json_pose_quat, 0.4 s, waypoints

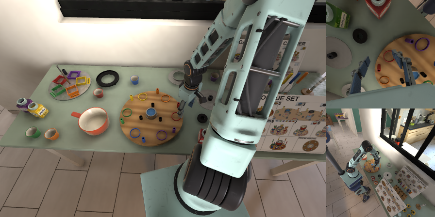R 395 -101 91, 0 0 -100, -57 82 0, 80. Base. Camera -10 118 751, 55 -13 -83, -23 -97 0
{"arm": {"position": [0.395, -0.101, 0.091], "rotation": [0.001, 0.297, -0.955, -0.002], "gripper": 0.080}, "base": [0.000, 0.000, 0.000]}

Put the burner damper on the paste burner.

{"arm": {"position": [0.368, -0.197, 0.054], "rotation": [0.001, 0.270, -0.963, -0.002]}}
